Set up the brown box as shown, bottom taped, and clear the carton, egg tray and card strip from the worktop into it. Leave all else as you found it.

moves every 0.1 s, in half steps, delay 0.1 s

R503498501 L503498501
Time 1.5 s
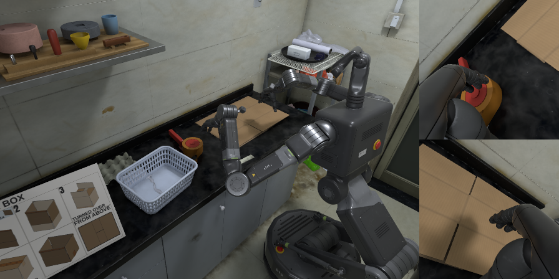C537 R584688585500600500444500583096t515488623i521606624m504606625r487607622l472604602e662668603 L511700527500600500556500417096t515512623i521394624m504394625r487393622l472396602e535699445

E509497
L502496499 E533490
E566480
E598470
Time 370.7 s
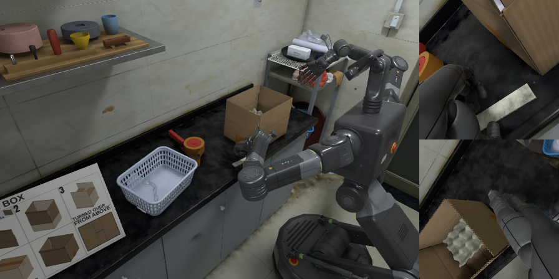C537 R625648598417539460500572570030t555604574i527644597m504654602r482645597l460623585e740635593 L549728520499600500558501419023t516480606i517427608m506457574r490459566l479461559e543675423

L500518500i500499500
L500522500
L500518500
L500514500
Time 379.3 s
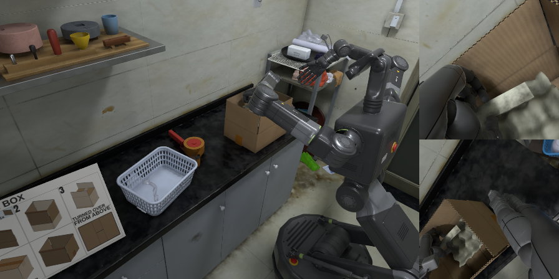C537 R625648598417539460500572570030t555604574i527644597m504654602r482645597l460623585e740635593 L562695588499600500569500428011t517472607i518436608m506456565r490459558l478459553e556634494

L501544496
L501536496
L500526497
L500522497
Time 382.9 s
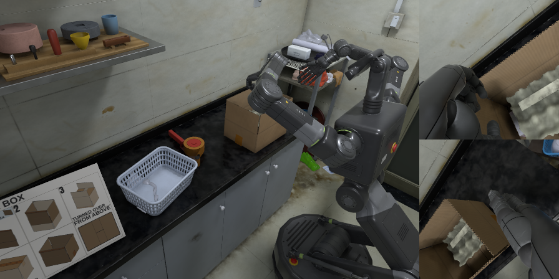C537 R625648598417539460500572570030t555604574i527644597m504654602r482645597l460623585e740635593 L561660567499600500569501428021t516479607i517428608m506457574r490460566l479461560e553616473

L497498492t500502500i500497500
L481494457t499508502i499492502
L464490419t500502500i500498500
L454490400t499505502i499495502e471508403
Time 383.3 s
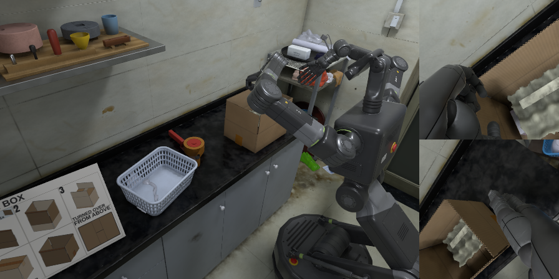C537 R626648598417539460500572570030t555604574i527644597m504654602r482645597l460623585e740635593 L559660562499600500569501428029t516484608i516423609m506457574r490460566l479461560e550617465

L453494399501500501500i499497501e477512400
L454498403504500504500t499508508i499491509e481520399
L454502403506500506500t499505508i499495507
L453508405509500508500t500505508i500493510
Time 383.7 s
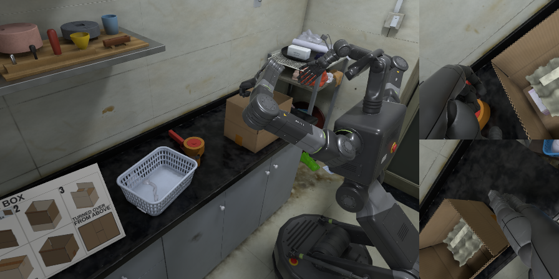C537 R625648598417539460500572570030t555604574i527644597m504654602r482645597l460623585e740635593 L550659543497600502569503428035t515487611i515418613m506457574r490460566l479461560e546620448

L451512406510500510500i500499504
L450512405512500511500t500504505i500498506
L456512410512498511500t501509506i500491504
L473508444t500515505i500489504
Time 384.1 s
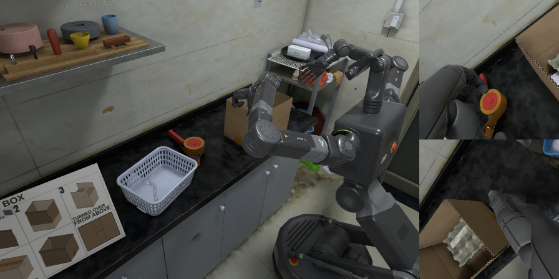C537 R625648598417539460500572570030t555604574i527644597m504654602r482645597l460623585e740635593 L538662520489599511569515429045t515494621i515411623m506457574r490460566l479461560e546635418

L491502480500500503500t499515501i501485499
Lt500510499
Lt500505499
hold
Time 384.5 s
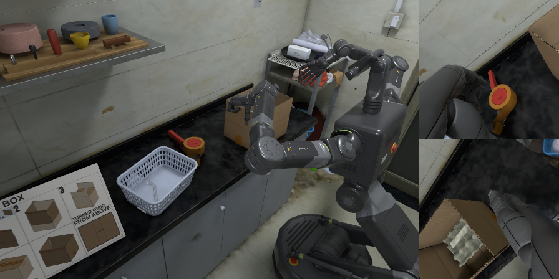C537 R625648598417539460500572570030t555604574i527644597m504654602r482645597l460623585e740635593 L535663516487598512568518429070t515511623i515395624m506457574r490460566l479461560e546637416

hold
hold
hold
hold
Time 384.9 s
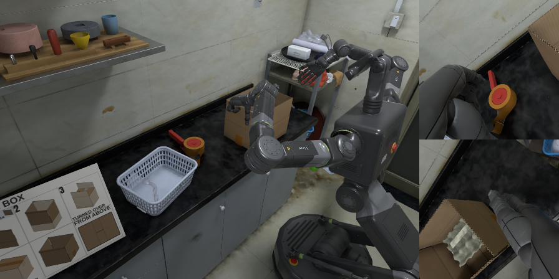C537 R625648598417539460500572570030t555604574i527644597m504654602r482645597l460623585e740635593 L535663516487598512568518429071t515512623i516394623m506457574r490460566l479461560e546636416

hold
hold
hold
hold
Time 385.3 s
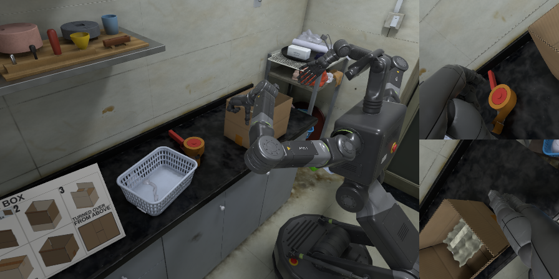C537 R625648598417539460500572570030t555604574i527644597m504654602r482645597l460623585e740635593 L535663516487598512568518429071t515512623i516394623m506457574r490460566l479461560e546636416

hold
hold
hold
hold
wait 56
done
